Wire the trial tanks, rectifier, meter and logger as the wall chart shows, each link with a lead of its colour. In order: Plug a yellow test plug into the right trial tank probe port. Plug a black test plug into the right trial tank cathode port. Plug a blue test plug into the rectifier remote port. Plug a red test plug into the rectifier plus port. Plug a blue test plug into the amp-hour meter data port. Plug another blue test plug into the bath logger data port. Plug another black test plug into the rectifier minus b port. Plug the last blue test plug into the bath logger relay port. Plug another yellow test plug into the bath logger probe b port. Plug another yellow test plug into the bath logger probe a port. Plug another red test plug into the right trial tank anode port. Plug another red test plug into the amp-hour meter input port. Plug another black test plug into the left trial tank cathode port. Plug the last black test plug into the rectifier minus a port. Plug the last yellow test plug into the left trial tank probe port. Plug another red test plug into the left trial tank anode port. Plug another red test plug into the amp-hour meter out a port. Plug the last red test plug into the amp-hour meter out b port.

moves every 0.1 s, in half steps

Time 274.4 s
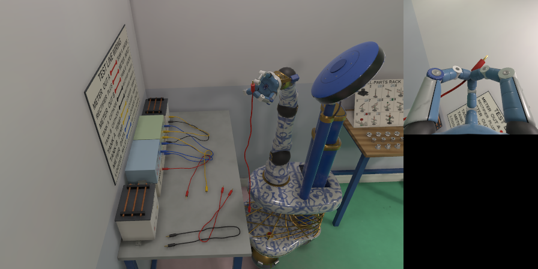C539 R537618445437479425441451563000t500493633i507504630m494506634e599695536

hold
hold
hold
hold
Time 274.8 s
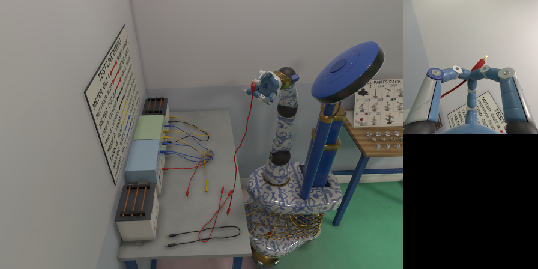C539 R537618445437479425441451563000t500493633i507504630m494506634e599695536

hold
hold
hold
hold
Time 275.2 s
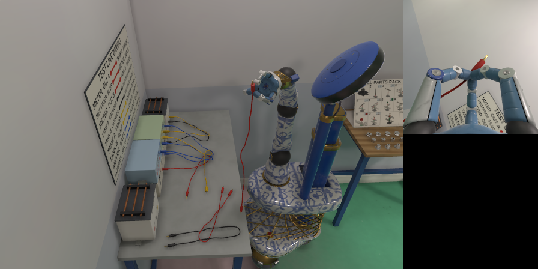C539 R537618445437479425441451563000t500493633i507504630m494506634e599695536

hold
hold
hold
hold
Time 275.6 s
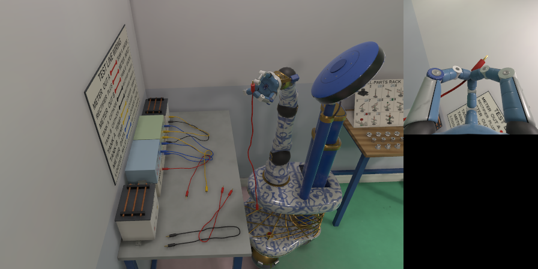C539 R537618445437479425441451563000t500493633i507504630m494506634e599695536

hold
hold
R500500500
hold
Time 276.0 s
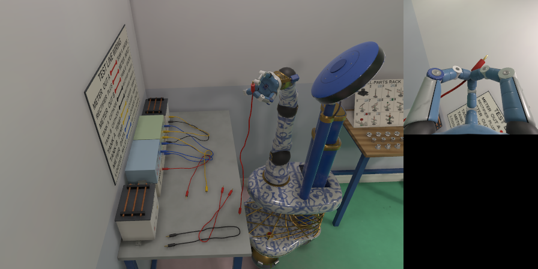C539 R537618445437479425441451563000t500493633i507504630m494506634e599695536

hold
hold
hold
hold
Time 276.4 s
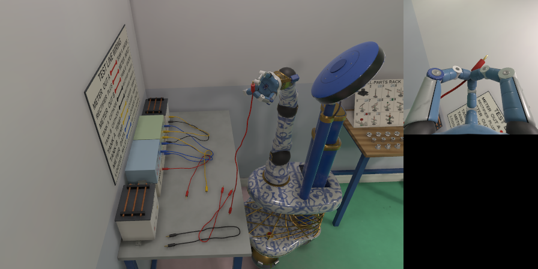C539 R537618445437479425441451563000t500493633i507504630m494506634e599695536

hold
hold
hold
hold
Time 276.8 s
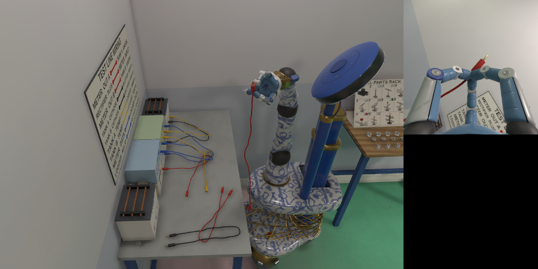C539 R537618445437479425441451563000t500493633i507504630m494506634e599695536

hold
hold
hold
hold
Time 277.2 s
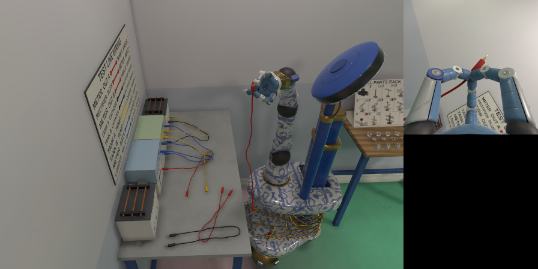C539 R537618445437479425441451563000t500493633i507504630m494506634e599695536

hold
hold
hold
hold
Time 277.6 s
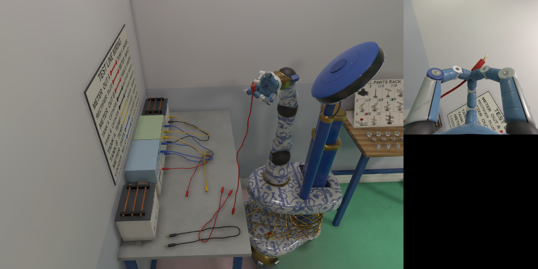C539 R537618445437479425441451563000t500493633i507504630m494506634e599695536

hold
hold
hold
hold
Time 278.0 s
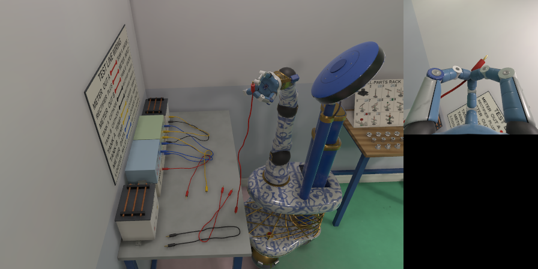C539 R537618445437479425441451563000t500493633i507504630m494506634e599695536

hold
hold
hold
hold
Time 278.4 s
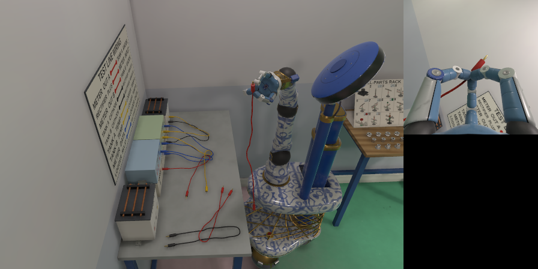C539 R537618445437479425441451563000t500493633i507504630m494506634e599695536

hold
hold
hold
hold
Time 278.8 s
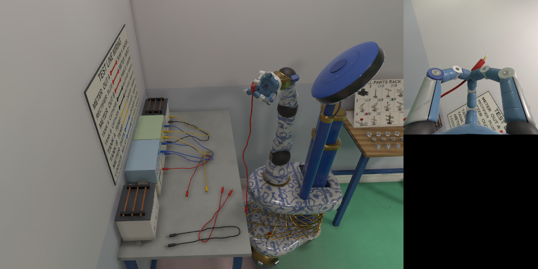C539 R537618445437479425441451563000t500493633i507504630m494506634e599695536

hold
hold
hold
hold
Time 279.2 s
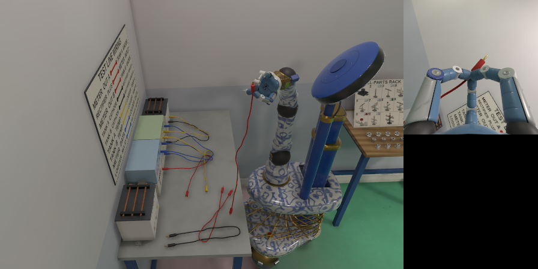C539 R537618445437479425441451563000t500493633i507504630m494506634e599695536

hold
hold
hold
hold
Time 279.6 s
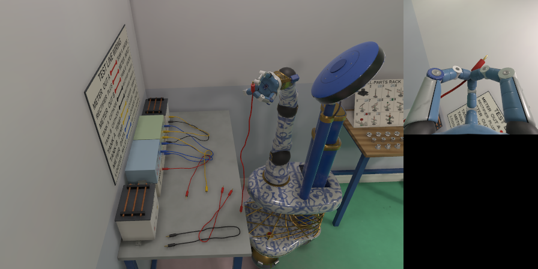C539 R537618445437479425441451563000t500493633i507504630m494506634e599695536

R493498517500502500500
R484498536501506497500
R471496562501512497500
R462494579503514497500
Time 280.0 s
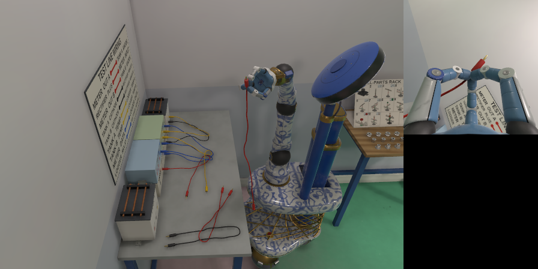C539 R532618455433480429444451567000t500493633i507504630m494506634e598695540

R460494592503516497500
R461496594505516496500t500509493i492496494m512490489
R468498596504512494500t500510492i491495493m513489488
R475500598504508492500t500511492i490495492m514489487
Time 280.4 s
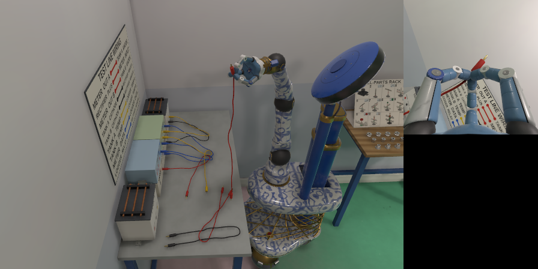C539 R524617476426485435449450570000t500493633i507504630m494506634e598695549

R484504602506506492500t500512491i489494491m515488486e492506549
R490506600506502492500
R491508602508502491500
R492512601508502491500
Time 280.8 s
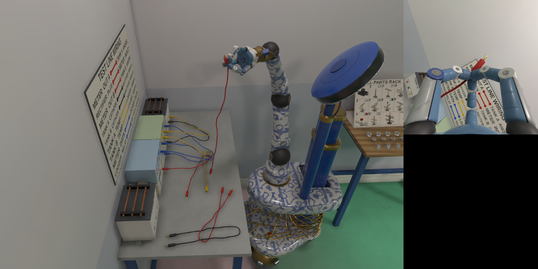C539 R521619499424492436447450569000t500493633i507504630m494506634e596697560

R498526597509500489500
R501538594512502486500
R504550585515506482500
R503560575518512477500e509508527
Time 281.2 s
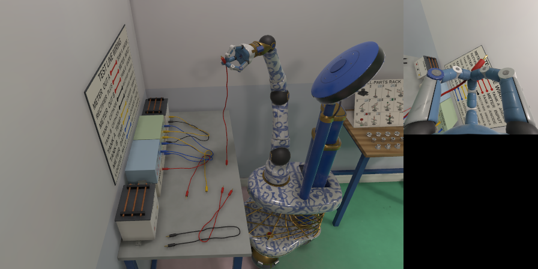C539 R522629519422507438444450566000t500493633i507504630m494506634e598700570

R503566568520518471500
R502570560521522468500
R503572556523524465500
R500574559520524464500
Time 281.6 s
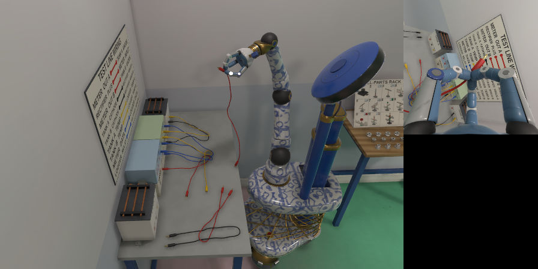C539 R522645533418534455443453567000t500493633i507503630m494506634e601700571

R498574559518524463500
R499574561518522463500
R497576562515516468500
R494576567512512473500e503512530
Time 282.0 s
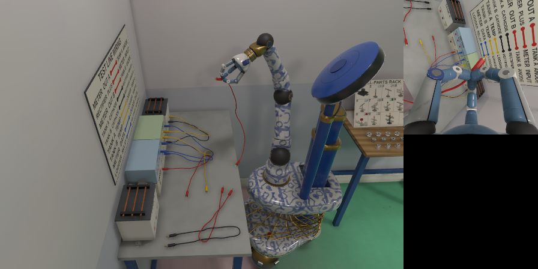C539 R522663548424558471442459570000t500493633i507503630m494506634e602700571

R492574572510506478500
R488574567507502481500
R486574569504502486500
R485568566504500492500
